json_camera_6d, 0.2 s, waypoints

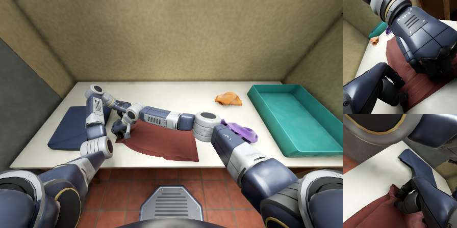R -274 126 664, -3 62 79, -100 -2 -2, 4, tips 14 35 125, 22 53 126, 4 53 126, -13 49 122, -28 49 109. L -269 28 741, 4 61 79, -100 3 3, 17, tips 16 -19 125, 21 -52 126, 4 -52 126, -13 -48 122, -28 -49 110. Base. Head 0 52. Camera 621, 0 -62 -79
{"right": {"position": [-0.274, 0.126, 0.664], "rotation": [0.000, 0.787, -0.617, -1.000, -0.017, -0.022], "gripper": 0.004, "thumb": [0.014, 0.035, 0.125], "index": [0.022, 0.053, 0.126], "middle": [0.004, 0.053, 0.126], "ring": [-0.013, 0.049, 0.122], "little": [-0.028, 0.049, 0.109]}, "left": {"position": [-0.269, 0.028, 0.741], "rotation": [0.005, 0.789, -0.615, -0.999, 0.030, 0.031], "gripper": 0.017, "thumb": [0.016, -0.019, 0.125], "index": [0.021, -0.052, 0.126], "middle": [0.004, -0.052, 0.126], "ring": [-0.013, -0.048, 0.122], "little": [-0.028, -0.049, 0.110]}, "base": [0.000, 0.000, 0.000], "head": [-0.001, 0.902]}

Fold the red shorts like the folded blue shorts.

{"right": {"position": [-0.272, 0.130, 0.667], "rotation": [0.000, 0.785, -0.620, -1.000, -0.012, -0.016], "gripper": 0.000, "thumb": [0.020, 0.075, 0.105], "index": [0.019, 0.031, 0.116], "middle": [0.005, 0.042, 0.120], "ring": [-0.013, 0.047, 0.122], "little": [-0.028, 0.049, 0.109]}, "left": {"position": [-0.269, 0.031, 0.745], "rotation": [0.003, 0.787, -0.617, -0.999, 0.033, 0.037], "gripper": 0.000, "thumb": [0.016, -0.041, 0.120], "index": [0.020, -0.044, 0.123], "middle": [0.004, -0.046, 0.123], "ring": [-0.013, -0.048, 0.121], "little": [-0.028, -0.050, 0.109]}, "base": [0.000, 0.000, 0.000], "head": [-0.001, 0.902]}
